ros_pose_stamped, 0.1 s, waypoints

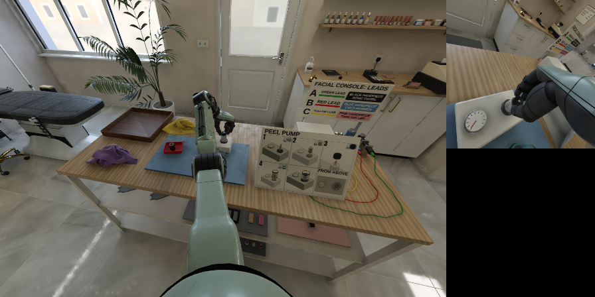R 874 33 144, 0 0 -100, 55 -84 0, 23, tips 22 34 149, 32 76 150, 8 76 150, -13 52 68. Camera 114 4 691, 75 3 -66, 4 -100 0
pose: {position: {x: 0.8742, y: 0.0325, z: 0.1441}, orientation: {x: 0.958, y: 0.285, z: 0.000, w: 0.001}}
gripper: {position: 0.0228}
thumb: {thumb_x: 0.0224, thumb_y: 0.0340, thumb_z: 0.1487}
index: {index_x: 0.0318, index_y: 0.0759, index_z: 0.1499}
middle: {middle_x: 0.0083, middle_y: 0.0760, middle_z: 0.1499}
ring: {ring_x: -0.0135, ring_y: 0.0521, ring_z: 0.0677}

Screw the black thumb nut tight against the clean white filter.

pose: {position: {x: 0.8736, y: 0.0319, z: 0.1438}, orientation: {x: 0.925, y: 0.380, z: 0.000, w: 0.001}}
gripper: {position: 0.0272}
thumb: {thumb_x: 0.0214, thumb_y: 0.0310, thumb_z: 0.1488}
index: {index_x: 0.0318, index_y: 0.0789, index_z: 0.1499}
middle: {middle_x: 0.0083, middle_y: 0.0790, middle_z: 0.1498}
ring: {ring_x: -0.0135, ring_y: 0.0522, ring_z: 0.0677}
